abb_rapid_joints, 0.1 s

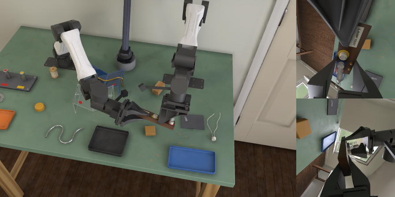R joints 40 36 92 -24 49 51, 413 175 145, 15 97 -18, -48 23 85, 15. L joints 3 -8 116 44 88 93, 407 231 135, 46 -6 -88, -89 -1 -46, 49. Camera 1070 277 1012, -65 -9 -76, -17 98 3
T_ROB_R: MoveAbsJ [40.0,36.2,91.6,-24.1,49.3,50.7], vmax, fine, tool0;
T_ROB_R: g_MoveTo 15.5;
T_ROB_L: MoveAbsJ [3.0,-7.9,115.8,44.5,87.8,93.3], vmax, fine, tool0;
T_ROB_L: g_MoveTo 49.4;

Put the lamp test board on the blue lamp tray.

T_ROB_R: MoveAbsJ [40.0,36.2,91.6,-24.4,49.3,50.8], vmax, fine, tool0;
T_ROB_R: g_MoveTo 32.7;
T_ROB_L: g_MoveTo 39.4;
